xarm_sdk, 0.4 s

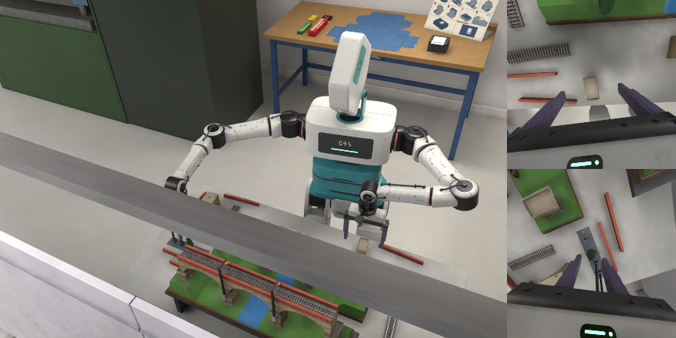R 485 -555 101, 0 0 -100, 77 -63 0, 49. L 309 120 72, 0 0 -100, -7 -100 0, 128. Base. Camera 1511 195 1444, -70 -30 -64, -33 94 -8
right.set_servo_cartesian([485.3, -554.9, 101.2, -179.9, 0.1, 50.6])
right.set_gripper_position(327)
left.set_servo_cartesian([309.3, 120.4, 71.8, 180.0, 0.1, -4.0])
left.set_gripper_position(850)
base.move(0.0, 0.0, 0.0)

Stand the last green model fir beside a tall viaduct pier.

right.set_servo_cartesian([485.8, -555.3, 91.1, -180.1, 0.0, 50.1])
right.set_gripper_position(261)
left.set_servo_cartesian([309.5, 120.6, 72.1, 179.9, 0.1, -4.1])
left.set_gripper_position(584)
